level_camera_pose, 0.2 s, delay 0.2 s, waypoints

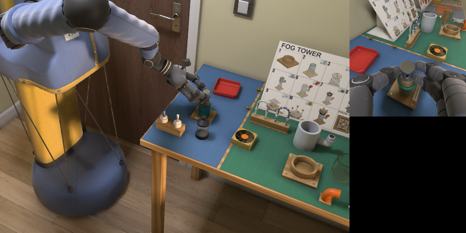R 156 944 1244, 82 57 -7, -9 0 -100, 26, tips 0 -26 177, 15 23 178, -15 22 178. Base. Camera 1059, 3 65 76, 100 -4 0
R539736561582557493491500400026t500500500i500500500m500500500 B500500500

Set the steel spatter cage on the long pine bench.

R539736561582558494492501400009t500511497i500493498m500495498
